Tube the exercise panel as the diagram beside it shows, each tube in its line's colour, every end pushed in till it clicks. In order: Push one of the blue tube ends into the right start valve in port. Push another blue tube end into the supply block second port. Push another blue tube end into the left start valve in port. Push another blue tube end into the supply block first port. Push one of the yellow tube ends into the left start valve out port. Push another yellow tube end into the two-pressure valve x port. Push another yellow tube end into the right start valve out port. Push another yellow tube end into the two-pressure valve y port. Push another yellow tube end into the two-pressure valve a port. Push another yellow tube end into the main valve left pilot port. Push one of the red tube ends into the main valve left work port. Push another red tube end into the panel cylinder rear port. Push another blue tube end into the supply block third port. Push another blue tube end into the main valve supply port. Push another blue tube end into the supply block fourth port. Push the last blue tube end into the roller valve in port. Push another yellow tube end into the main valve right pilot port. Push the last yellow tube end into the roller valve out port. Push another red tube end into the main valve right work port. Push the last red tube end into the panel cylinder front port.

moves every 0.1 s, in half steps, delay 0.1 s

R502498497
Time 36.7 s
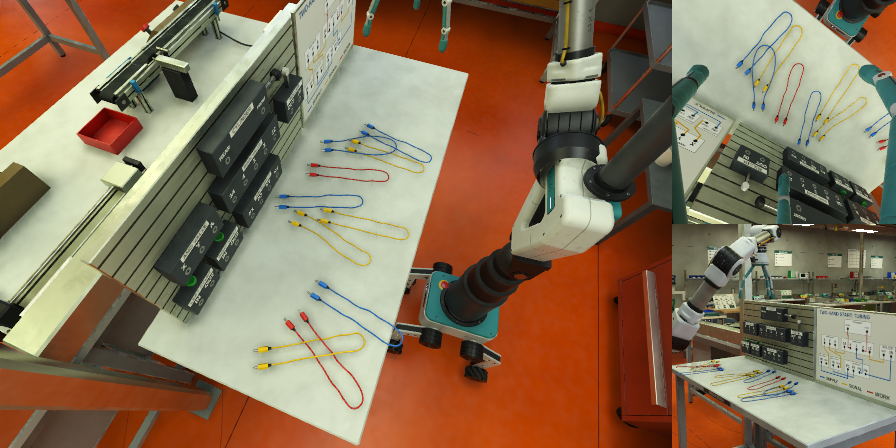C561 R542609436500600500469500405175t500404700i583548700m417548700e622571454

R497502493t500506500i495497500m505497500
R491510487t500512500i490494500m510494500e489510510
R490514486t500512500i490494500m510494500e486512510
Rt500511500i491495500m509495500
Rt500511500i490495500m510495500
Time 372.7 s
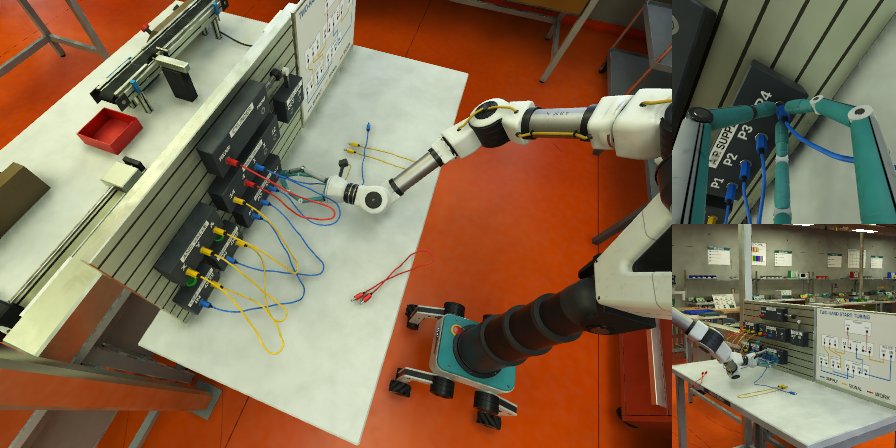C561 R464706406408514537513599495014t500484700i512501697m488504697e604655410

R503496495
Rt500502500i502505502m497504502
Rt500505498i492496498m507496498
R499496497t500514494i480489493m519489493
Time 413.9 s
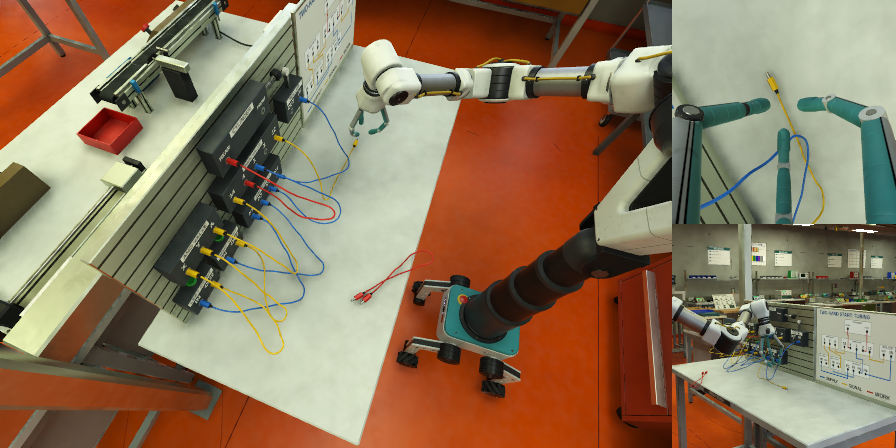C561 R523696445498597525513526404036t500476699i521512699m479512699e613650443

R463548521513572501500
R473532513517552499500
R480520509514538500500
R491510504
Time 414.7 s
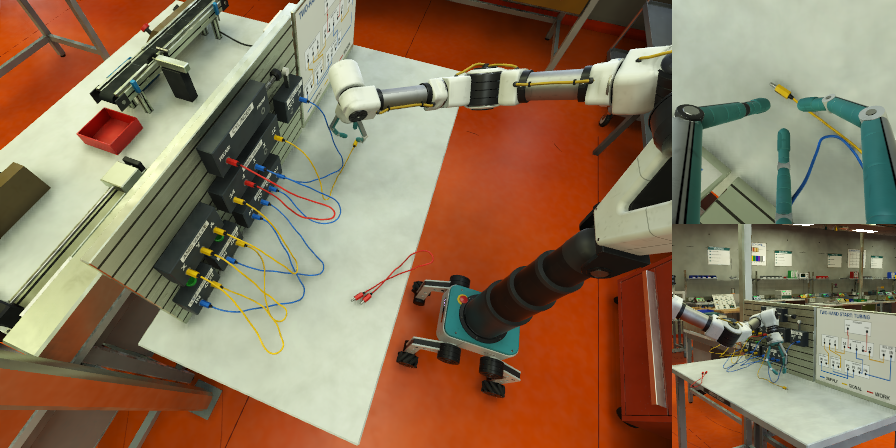C561 R517705451512594532468534412036t500476699i521512699m479512699e600646433

hold
hold
hold
hold
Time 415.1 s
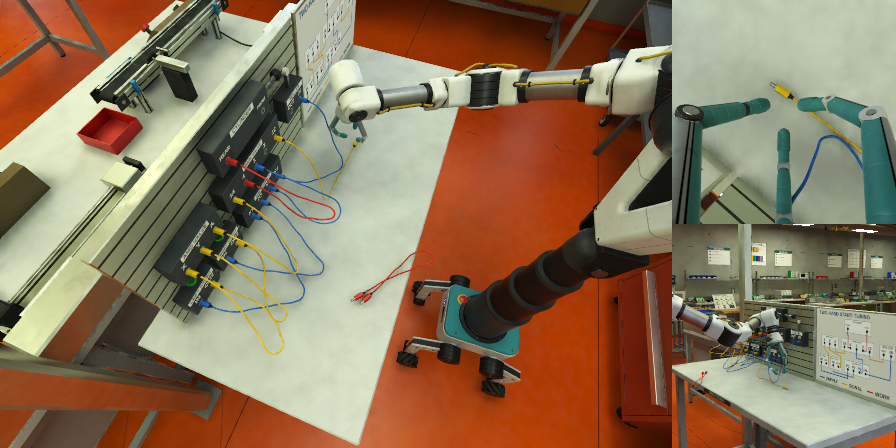C561 R517705451512594532468534411036t500476699i521512699m479512699e600646433

hold
R505510503t500505500i496498500m503498500
R509524513
R515540521502498501500t500505500m503498500
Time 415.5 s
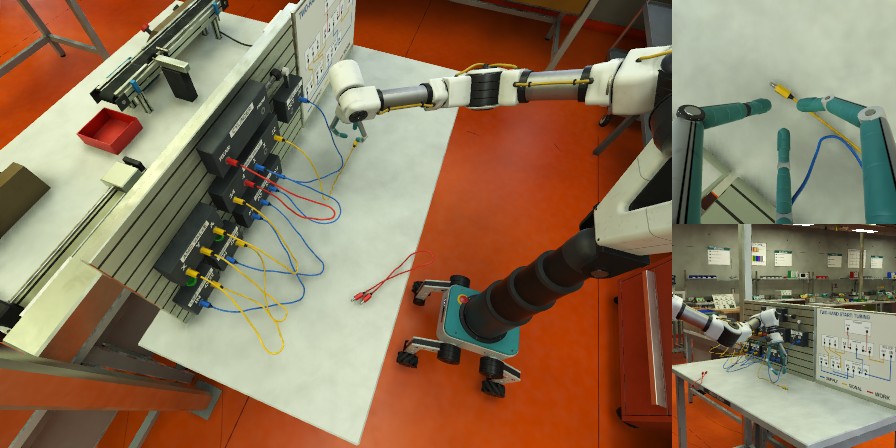C561 R517706451512594532468534411031t500479699i519511699m481511699e600646433

R517548525t500502499i497499499m502499499
R519554526t500510497i488493496m512494496
R517554525500498500500t500501500i499499500m501500500
R513550517t500506498i494496498m507496498
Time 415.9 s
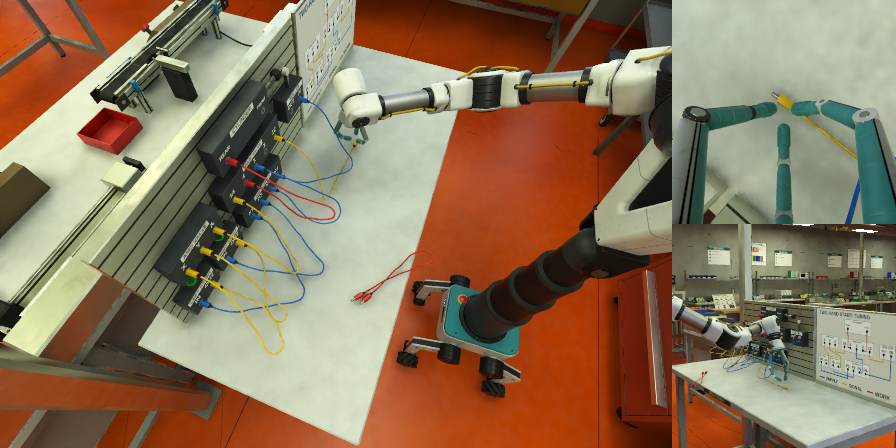C561 R519715456511594533469535411013t500487698i510506697m489507697e603649434

R507542507t500495502i506503503m495503503
R504530500
R502520497i505503502
R502510497
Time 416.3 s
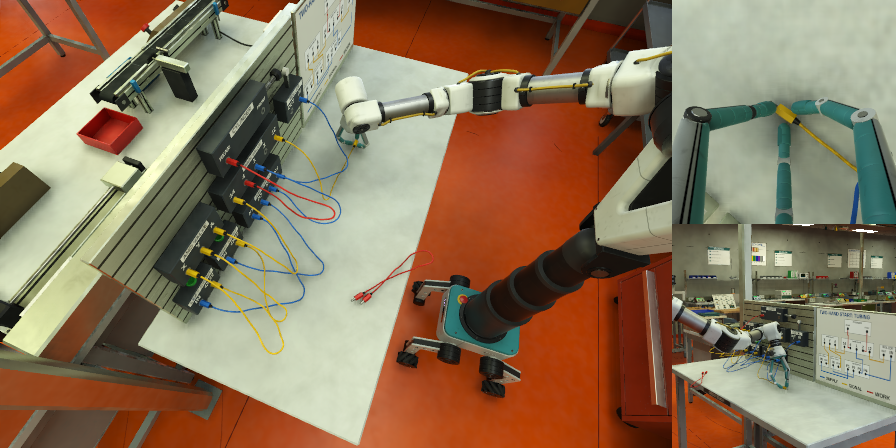C561 R521722457511594532470534411022t500483699i515508700m485509699e604651434

hold
hold
hold
Ri500502501
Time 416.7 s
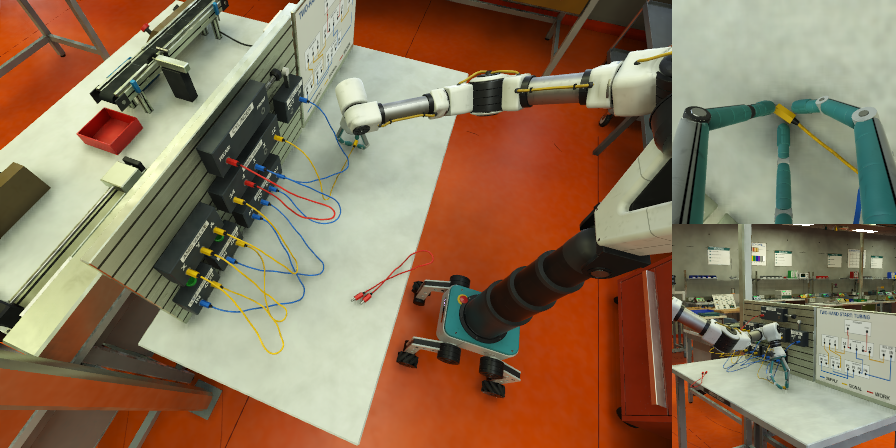C561 R520722457511594532470534411022t500482700i516508699m485508699e604652433

Ri500503501m498502501
hold
Rm498503501
hold
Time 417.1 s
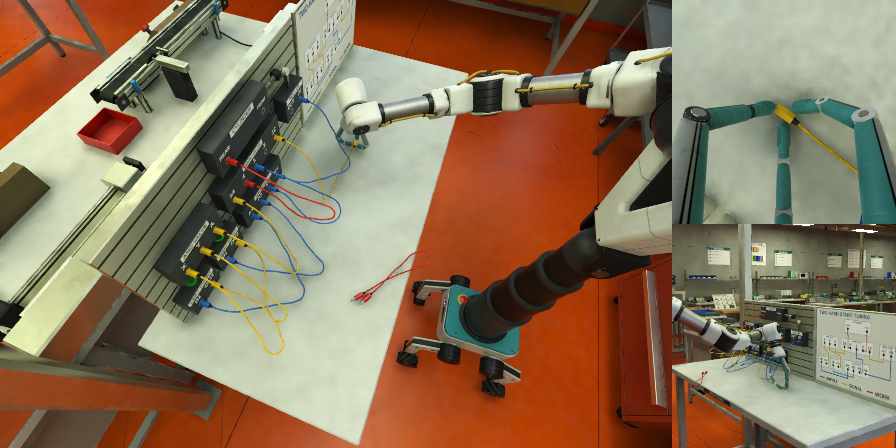C561 R520722457511594532470534411022t500482700i515508699m485508699e604652433

Ri501504501
hold
Rm497503502
hold
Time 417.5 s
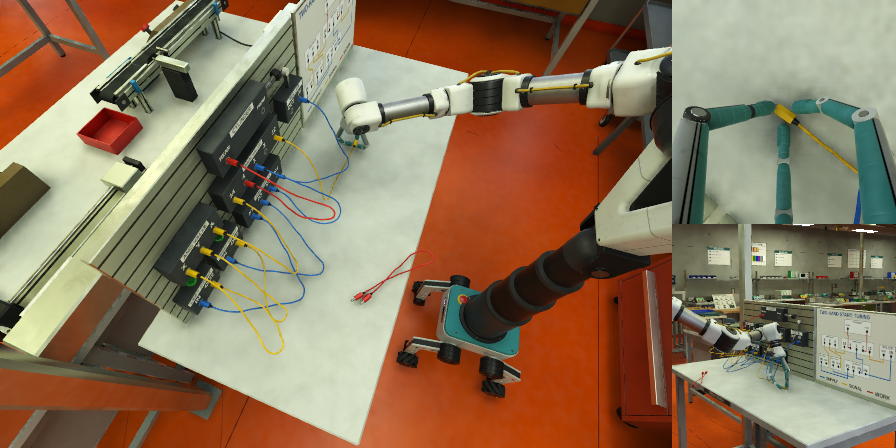C561 R520722457511594532470534411022t500482700i515508699m485508699e604652433

Ri483491496m516491496
Ri480489492m519489492
Ri486491494m515492494
Rt500503499i489498495m511499495
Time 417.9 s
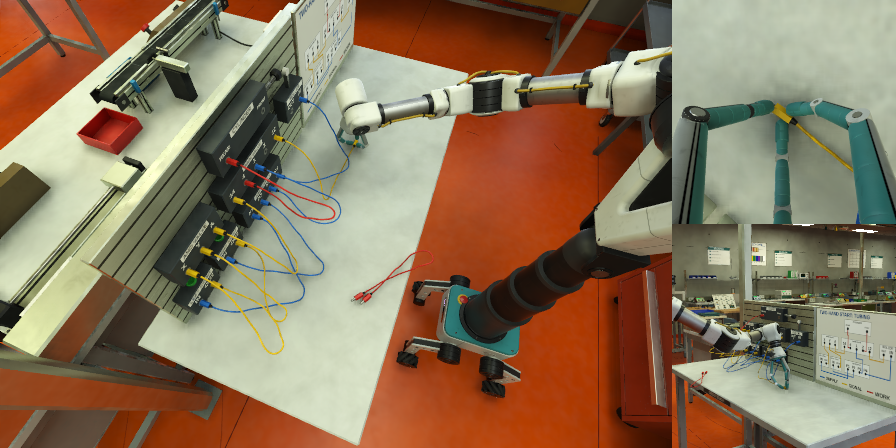C561 R520723457511594532470534411013t500480700i509502697m491502697e604652433

Rt500503499i492501498m508501498
Ri493501498m508501498
Rt500502500i493500498m507501498
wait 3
R517498492500494500500
R532494487500488500500
R557494477500478500500
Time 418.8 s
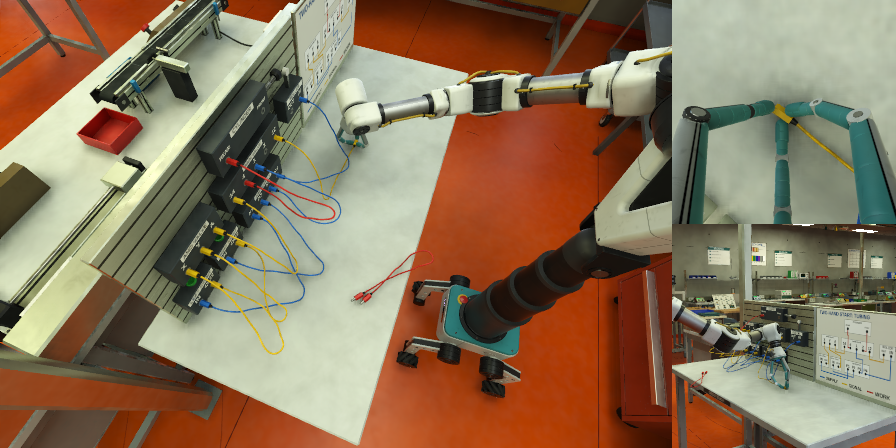C561 R521723457511594533470534411013t500481700i509503697m490503697e605652434

R573492471503470499500
R586496462510464499500m509497497
R587498456523460498500m511495496
R567500455538462496500m513494495
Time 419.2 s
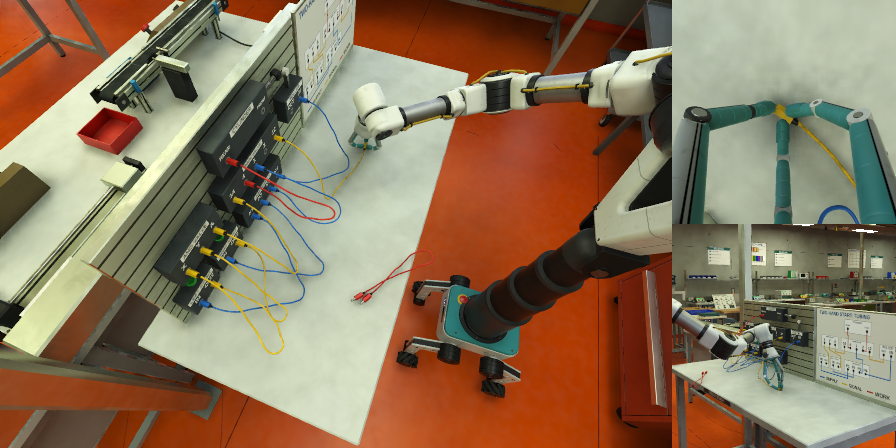C561 R531722453505593536484536408012t500482700i509503697m491504697e618657441

R537502460550466496500
R509504470552472500500i492500498m511497496
R495506478546476503500
R492508486536482504500
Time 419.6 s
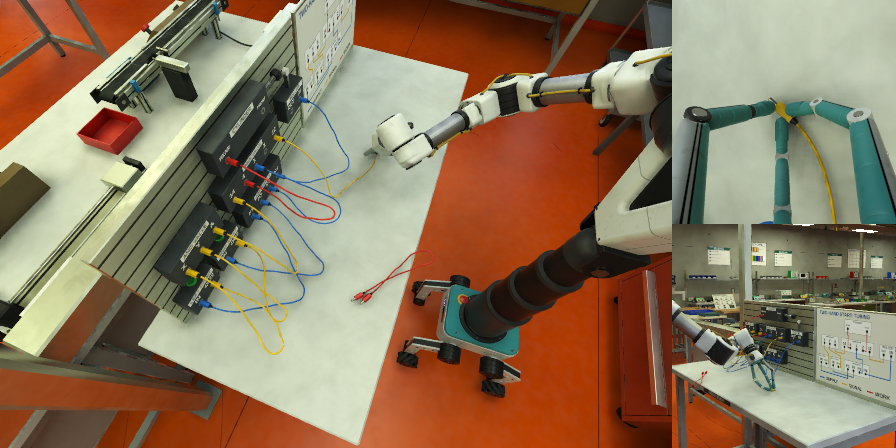C561 R538722448497581558504558419011t500482700i510503697m492501696e624660442

R492506490527486503500
R496506495
R498502496
Ri491502498
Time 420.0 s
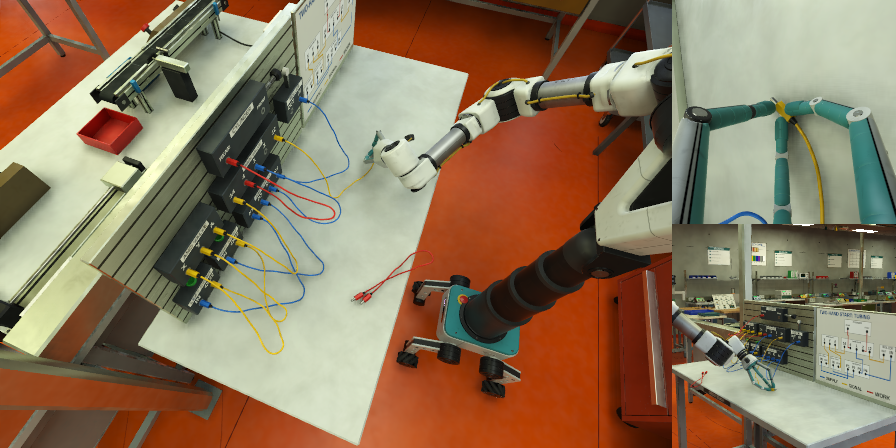C561 R537722447490570571510572431011t500483700i510502697m493501696e623662440

hold
hold
hold
Rt500504500i479493491m520492491
